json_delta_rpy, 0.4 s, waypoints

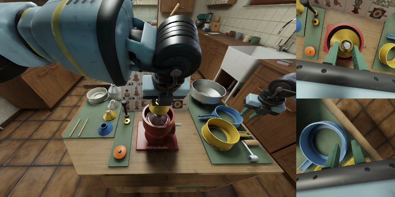R 523 -503 891, 15 -10 -98, -50 -86 1, 28. L 456 -42 1048, 39 1 -92, 1 -100 0, 32. Base. Head 0 42. Camera 208 0 1288, 74 0 -67, 0 -100 0

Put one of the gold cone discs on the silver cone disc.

{"left": {"position": {"x": -0.7, "y": 0.1, "z": -3.7}, "grip": 0.24}, "base": {"forward": -0.1, "left": 0.0, "turn_left": 0.0}}
